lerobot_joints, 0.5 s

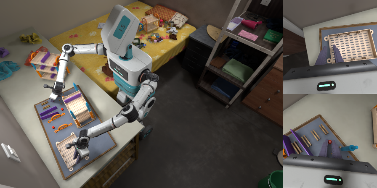R joints 94 42 -117 84 -120 72 107, 596 -390 39, 32 -44 -84, -81 -59 0, 16. L joints 97 21 -124 57 -81 43 32, 720 205 66, 47 -5 -88, -10 -99 0, 27. Torso joints 349. Base. Camera 650 701 1218, -44 -41 -80, -70 71 3
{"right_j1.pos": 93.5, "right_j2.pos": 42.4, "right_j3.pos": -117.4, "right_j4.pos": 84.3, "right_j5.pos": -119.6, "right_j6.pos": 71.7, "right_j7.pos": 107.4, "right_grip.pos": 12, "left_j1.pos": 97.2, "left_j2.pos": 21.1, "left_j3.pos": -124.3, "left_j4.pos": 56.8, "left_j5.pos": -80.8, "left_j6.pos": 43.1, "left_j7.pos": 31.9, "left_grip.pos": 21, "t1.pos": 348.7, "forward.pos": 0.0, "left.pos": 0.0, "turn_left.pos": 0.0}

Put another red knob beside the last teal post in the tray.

{"right_j1.pos": 93.5, "right_j2.pos": 42.1, "right_j3.pos": -117.4, "right_j4.pos": 84.0, "right_j5.pos": -119.2, "right_j6.pos": 72.1, "right_j7.pos": 107.0, "right_grip.pos": 24, "left_j1.pos": 97.2, "left_j2.pos": 21.1, "left_j3.pos": -124.3, "left_j4.pos": 56.8, "left_j5.pos": -80.8, "left_j6.pos": 43.1, "left_j7.pos": 32.0, "left_grip.pos": 21, "t1.pos": 348.6, "forward.pos": -0.1, "left.pos": 0.0, "turn_left.pos": 0.0}
